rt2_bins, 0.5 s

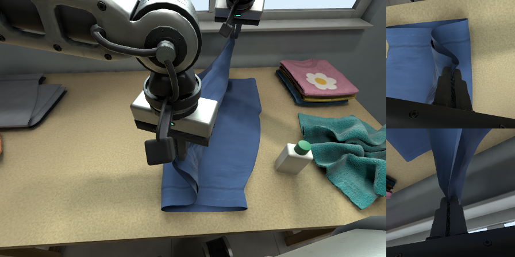R 622 -283 180, 52 -27 -81, 46 89 0, 2. L 292 -41 121, 0 0 -100, 54 84 0, 3. Base. Head -15 50. Camera 115 -20 399, 62 -17 -76, -26 -97 0

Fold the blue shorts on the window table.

0 126 123 123 132 127 131 251 124 122 124 128 128 131 251 128 128 128 128 128
